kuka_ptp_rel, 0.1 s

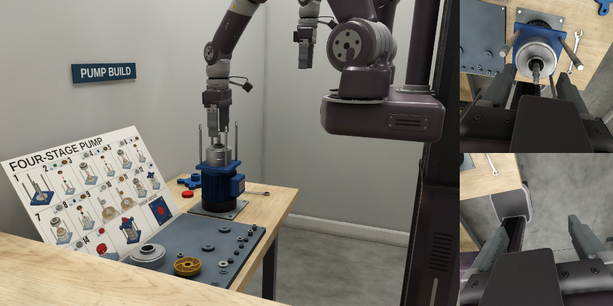R joints 25 -2 -3 134 0 50 -29, 287 -295 1155, 1 0 -100, 6 -100 0, 94. L joints -19 21 47 72 0 40 22, 454 52 969, -1 0 -100, 5 -100 0, 68. Torso joints 780. Base. Camera -24 996 1180, 41 -88 -26, -91 -42 0

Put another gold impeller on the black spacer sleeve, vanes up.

R: PTP_REL {A1 -0.09, A2 -0.22, A3 -0.34, A4 -0.32, A5 -0.03, A6 0.87, A7 0.11}
L: PTP_REL {A1 1.53, A2 -3.61, A3 0.62, A4 1.61, A5 -0.01, A6 1.25, A7 -1.02}
SET_torso({t1 -3.7})
